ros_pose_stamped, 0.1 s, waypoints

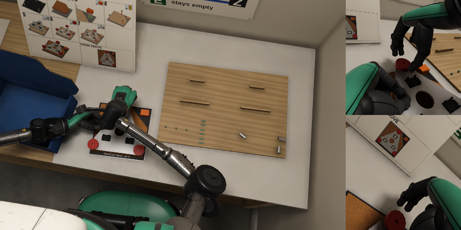R 488 -14 61, 0 -1 -100, 100 1 0, 41, tips 15 19 124, 24 75 126, 6 75 125, -10 41 65, -22 40 58. L 401 36 43, -19 -77 -61, -97 24 -1, 0, tips 16 -50 122, 17 -56 127, 6 -45 63, -10 -43 56, -22 -42 51. Base. Camera 124 -239 1146, 30 4 -95, 12 -99 0
right_pose: {position: {x: 0.4876, y: -0.0136, z: 0.0606}, orientation: {x: 0.704, y: 0.710, z: -0.004, w: 0.004}}
right_gripper: {position: 0.0413}
right_thumb: {thumb_x: 0.0148, thumb_y: 0.0188, thumb_z: 0.1245}
right_index: {index_x: 0.0242, index_y: 0.0753, index_z: 0.1256}
right_middle: {middle_x: 0.0062, middle_y: 0.0747, middle_z: 0.1252}
right_ring: {ring_x: -0.0098, ring_y: 0.0408, ring_z: 0.0648}
right_little: {little_x: -0.0217, little_y: 0.0397, little_z: 0.0582}
left_pose: {position: {x: 0.4011, y: 0.0364, z: 0.0429}, orientation: {x: 0.552, y: -0.708, z: 0.274, w: 0.345}}
left_gripper: {position: 0.0000}
left_thumb: {thumb_x: 0.0156, thumb_y: -0.0499, thumb_z: 0.1218}
left_index: {index_x: 0.0173, index_y: -0.0561, index_z: 0.1268}
left_middle: {middle_x: 0.0063, middle_y: -0.0449, middle_z: 0.0626}
left_ring: {ring_x: -0.0103, ring_y: -0.0429, ring_z: 0.0558}
left_little: {little_x: -0.0219, little_y: -0.0415, little_z: 0.0508}
base: {forward: 0.0000, left: 0.0000, turn_left: 0.000}

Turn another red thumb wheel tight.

right_pose: {position: {x: 0.4885, y: -0.0124, z: 0.0613}, orientation: {x: 0.508, y: 0.861, z: -0.004, w: -0.001}}
right_gripper: {position: 0.0423}
right_thumb: {thumb_x: 0.0144, thumb_y: 0.0184, thumb_z: 0.1245}
right_middle: {middle_x: 0.0062, middle_y: 0.0740, middle_z: 0.1252}
right_ring: {ring_x: -0.0098, ring_y: 0.0407, ring_z: 0.0649}
right_little: {little_x: -0.0217, little_y: 0.0398, little_z: 0.0590}
left_pose: {position: {x: 0.3993, y: 0.0385, z: 0.0310}, orientation: {x: 0.557, y: -0.709, z: 0.266, w: 0.341}}
left_thumb: {thumb_x: 0.0206, thumb_y: -0.0836, thumb_z: 0.0996}
left_index: {index_x: 0.0262, index_y: -0.0087, index_z: 0.0957}
left_middle: {middle_x: 0.0063, middle_y: -0.0450, middle_z: 0.0624}
left_ring: {ring_x: -0.0104, ring_y: -0.0430, ring_z: 0.0555}
left_little: {little_x: -0.0219, little_y: -0.0413, little_z: 0.0511}
base: {forward: -0.0001, left: -0.0003, turn_left: 0.000}
